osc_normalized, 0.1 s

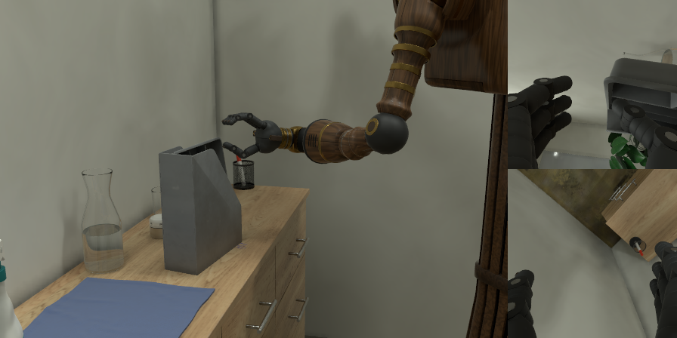R 666 20 703, 0 0 -100, 0 100 0, 126, tips 0 -75 145, 23 74 147, 0 74 147, -23 74 147. L 390 610 310, 14 98 16, -9 17 -98, 44, tips 0 31 145, 23 -30 147, 0 -30 146, -23 -31 146. Camera -970 1295 580, 85 -47 -24, -49 -87 -1

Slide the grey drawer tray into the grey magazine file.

[0.000, 0.000, 0.000, 0.000, 0.000, 0.000, -1.00, 0.000, 0.000, 0.000, 0.000, 0.000, 0.000, 0.000, 0.000, 0.000, 0.000, 0.000, 0.000, -0.013, -0.087, 0.067, 0.000, 0.000, 0.000, 0.21, 0.000, 0.000, 0.000, 0.000, 0.000, 0.000, 0.000, 0.000, 0.000, 0.000, 0.000, 0.000]
